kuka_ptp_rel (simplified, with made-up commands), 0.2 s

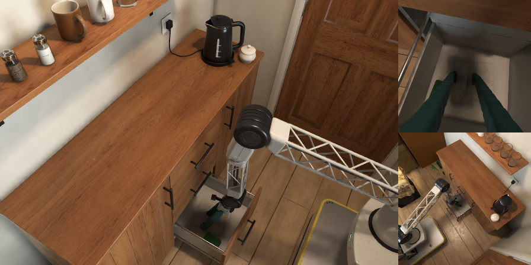R joints -14 70 115 7 -23 2, 855 173 39, 31 3 -95, 9 -100 0, 65. Torso joints 225. Camera 513 942 1822, 31 -57 -76, -86 -51 3

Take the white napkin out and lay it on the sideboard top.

PTP_REL {A1 0.00, A2 0.19, A3 -0.12, A4 -0.06, A5 -0.08, A6 0.06}
